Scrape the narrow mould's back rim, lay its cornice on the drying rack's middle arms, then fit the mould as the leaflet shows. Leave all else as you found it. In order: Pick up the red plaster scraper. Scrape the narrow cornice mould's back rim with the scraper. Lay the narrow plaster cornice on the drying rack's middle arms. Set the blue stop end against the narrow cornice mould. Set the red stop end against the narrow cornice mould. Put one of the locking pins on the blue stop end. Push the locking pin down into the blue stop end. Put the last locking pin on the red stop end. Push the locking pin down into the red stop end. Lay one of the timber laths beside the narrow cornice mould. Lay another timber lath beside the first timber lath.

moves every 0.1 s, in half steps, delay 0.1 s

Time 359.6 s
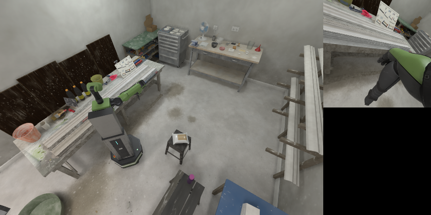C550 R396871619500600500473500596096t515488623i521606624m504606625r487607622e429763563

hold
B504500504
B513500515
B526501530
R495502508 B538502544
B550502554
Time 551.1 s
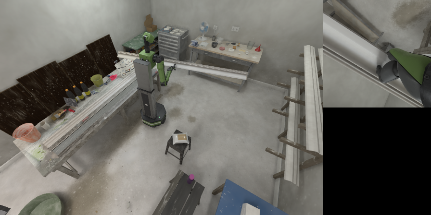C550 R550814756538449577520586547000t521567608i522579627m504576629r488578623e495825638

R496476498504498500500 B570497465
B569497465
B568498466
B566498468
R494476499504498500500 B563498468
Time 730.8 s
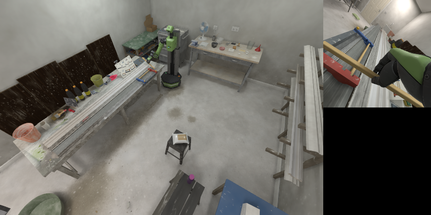C550 R424879864470595494447478418007t516535625i521556626m505556625r488554621e460886942

B503500578
B503500580
B503500581
B503500579
B504500577
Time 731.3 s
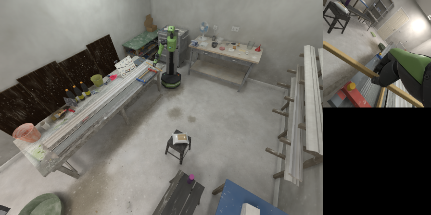C550 R457880831473595485474478406007t516535625i521556626m505556625r488554621e468886916

R502498500498498500500 B504500574
B503500569
R500500502500500500500t499520493m500498499r500498499 B502500564
B502500557
B502500549
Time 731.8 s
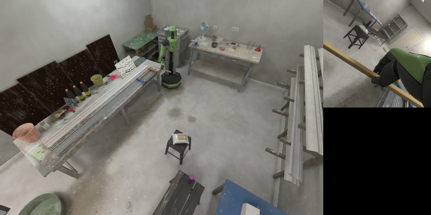C550 R494879811478595478501478403007t516535625i521556626m505556625r488555622e482886896

B502500541
B501500532
R498498500 B501500523
B501500513
R498500500
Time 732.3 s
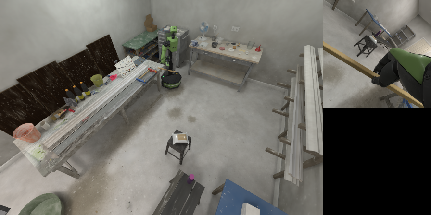C550 R516879804481595475515478404007t515535625i521556626m504557625r487555622e491886887

R498500500500500500500
hold
hold
hold
R471500490502514496500
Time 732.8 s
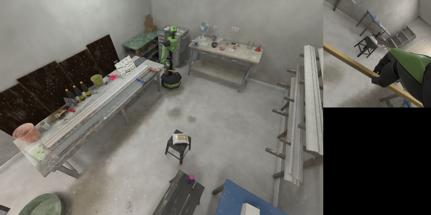C550 R517879804481595475515478404007t515535625i521556626m504557625r487555622e491886886

R442502483501530492500
R430502480501536490500
R430500480499536490500
R432496482499536492500
R432498484499536492500
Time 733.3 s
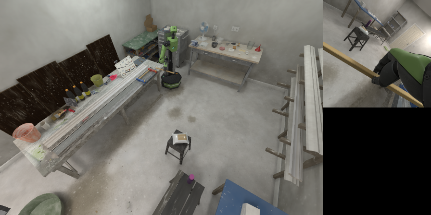C550 R503880800483597480489478403007t515535625i521556626m504557625r487556622e481882883

R430498484497536492500
R431498486497534492500
R431500488498534494500
R431502490499536494500
R431502494499536494500
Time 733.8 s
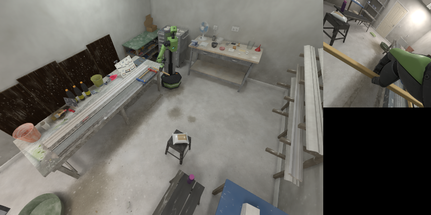C550 R485880795484598485456479413007t515535625i521556626m504557625r487556622e471875881

R433502496498536494500
R434504498498536494500
R434504498499536494500
R436504499499536494500
R436506501499536494500
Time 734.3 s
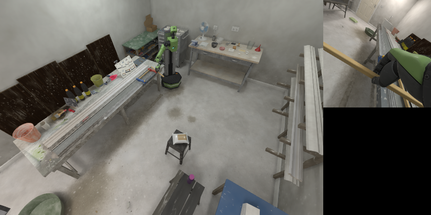C550 R466881793487598489428483433007t515535625i521556626m504557625r487556622e465868878

R436506503500536496500
R436506507498536496500
R439506509498536496500
R439506509500536496500
R439504511500536496500
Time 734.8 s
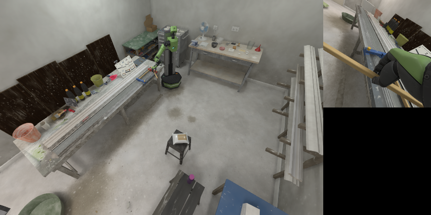C550 R449883794489599492408487462007t515535625i521556626m504557625r487556622e461863876

R439504513500536496500
R441506515500536496500
R441504517498536498500
R441504519498536498500
R444502521498536498500
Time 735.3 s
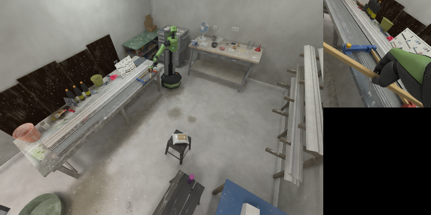C550 R433885797491599495401490496007t515535625i521556626m504557625r487556622e459858873

R444502525500536498500
R444504527500536498500
R446504529500536498500
R448504530498536498500t501520493r501496498
R451504534500536498500
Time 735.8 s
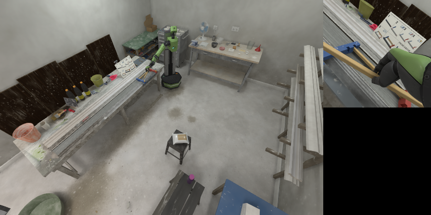C550 R417886804492600497405494530007t515535625i521556626m504557625r487556622e457852870

R457504536500534498500
R474502522500520498500
R493500509500506500500
R500500502r500498499
hold
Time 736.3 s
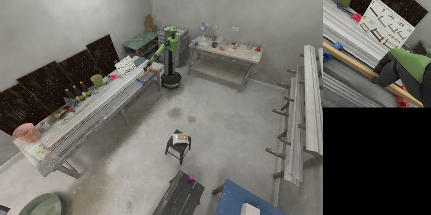C550 R408887810494600498414496551007t515535625i521556626m504557625r488555621e456847868

R498506500
R490538497500498496500
R482570496499498492500
R486564497498498494500
R496542498
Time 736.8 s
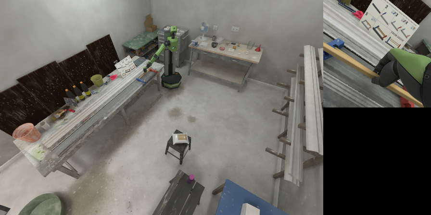C550 R406896810497600498414498551007t515535625i521556626m504557625r488556621e457848867

R502526500498500502500
R502518502498500502500
R500510500
hold
hold
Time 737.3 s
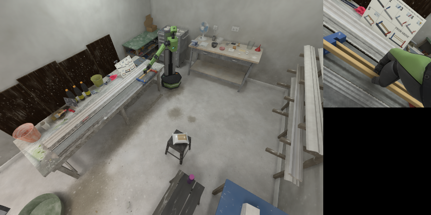C550 R405903809497600496413499550007t515535625i521556626m504557625r488556621e459850867

hold
hold
R502500500
hold
R502500500
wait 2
R498502500501500492500
R494504502503500486500
R494506504503500490500
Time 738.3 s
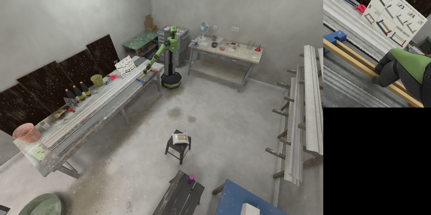C550 R405903809501600497414502550007t515535625i521556626m504557625r488556621e459848866

R494508504502500496500
R494508504
R496510504
R496506502
R496502504
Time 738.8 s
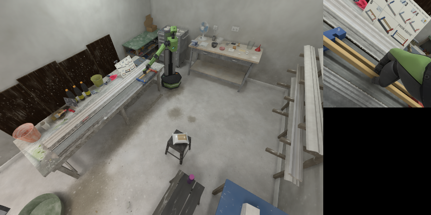C550 R404905810504600498414504550007t515535625i521556626m504557625r488556622e460846864

R498502504
R498504502
R496506502
R496504502
R498504502
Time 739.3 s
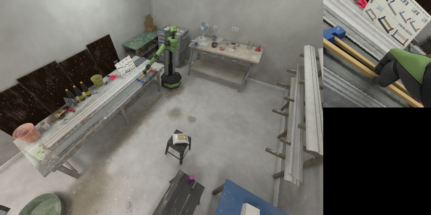C550 R404906810504600498414504550007t515534625i521556626m504556625r488555621e460846864

R498506502
hold
hold
hold
R500506500500500502500
R504514500498500502500
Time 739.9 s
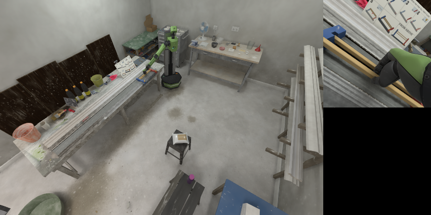C550 R404907810504600497414504550007t515534625i521556626m504556625r488555621e460846864

R504518500
R504516498498500502500
R502514498496500502500
R504512498
R504510500
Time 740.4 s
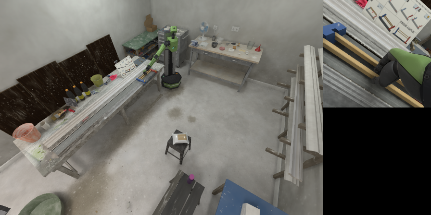C550 R404911810502600495414504551007t515534625i521556626m504556625r488555621e461848864

hold
hold
R504506498t501510497i499492497m500499500r500499500
R504504496t500499500i500499500m500499500r500499500
R504500496t500498500i500501500m500501500r500501500
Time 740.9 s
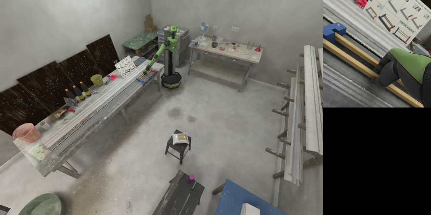C550 R404911810501600495414504551008t515534625i521557627m504557625r488556621e461848864

R504494496t500497500i500502500m500503500r500503500
R504476496502500500500t500497500i500503500m500504500r500504500
R502454498t500494500i500512500m500508500r500505499
R500432500504502502500i500512499m500509500r500508500e486488505
R498416502504502502500i500505498m500505500
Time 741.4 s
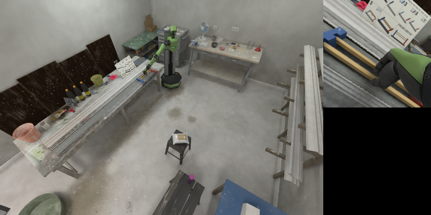C550 R405904809501600497414503551022t515528625i521566627m504564625r488561621e460846864

R500406500504502500500t500499500i500499499m500501500
R500404500i500497500
R502442504t500501499i500498500
hold
R500500500
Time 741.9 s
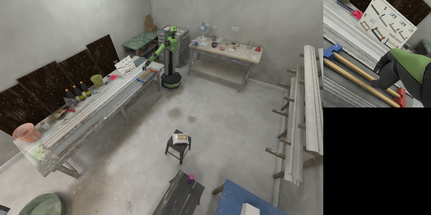C550 R405884810501600499414501552025t515527624i521567626m504567625r487567622e456842866

hold
hold
hold
hold
hold
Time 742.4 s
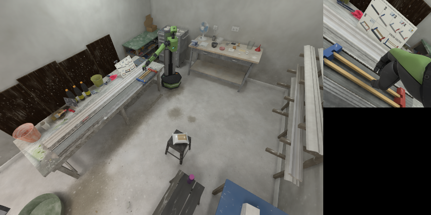C550 R405884810501600499414502552024t515528624i521567625m504567625r487567622e456842866

hold
hold
hold
hold
hold
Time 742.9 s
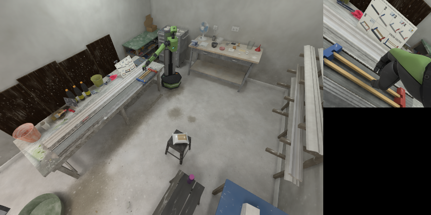C550 R405884810501600499414502552024t515528624i521567625m504567625r487567622e456842866

hold
hold
hold
hold
hold
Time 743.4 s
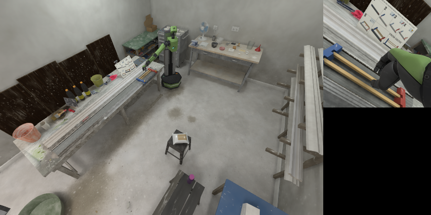C550 R405884810501600499414502552024t515528624i521567625m504567625r487567622e456842866

done
